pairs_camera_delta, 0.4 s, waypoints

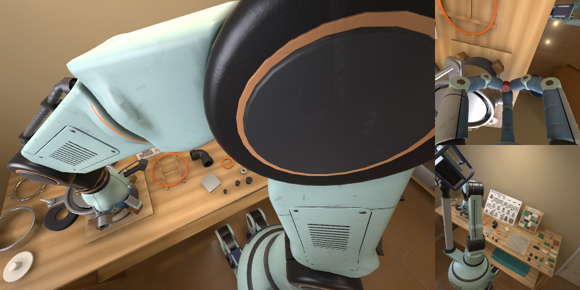R -250 157 465, 0 56 83, 14 82 -55, 11, tips 0 -17 132, 10 7 132, -10 6 132. Base. Camera 637, 0 -55 -83

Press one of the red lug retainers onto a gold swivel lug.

position x=-100 y=-38 z=-26 rotation rx=+0.0 ry=+5.2 rz=+7.7 grip=-11 thumb thumb_x=+0 thumb_y=+3 thumb_z=-2 index index_x=-3 index_y=-4 index_z=-2 middle middle_x=+4 middle_y=-2 middle_z=-2 | base forward=+0 left=+0 turn_left=+0.0
